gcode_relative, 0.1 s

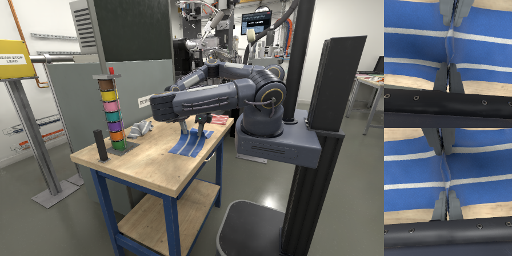R 450 66 871, -29 -2 -96, -6 100 0, 4. L 367 60 871, 20 1 -98, 7 -100 0, 4. Base. Camera 12 847 1247, 42 -83 -37, -90 -44 -3

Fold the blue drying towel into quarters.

T1 G91 G1 X0.5 Y0.2 Z7.9 A0.0 B0.0 C0.0 S2.5
T2 G91 G1 X-0.3 Y-0.1 Z7.6 A0.0 B0.0 C0.0 S3.3
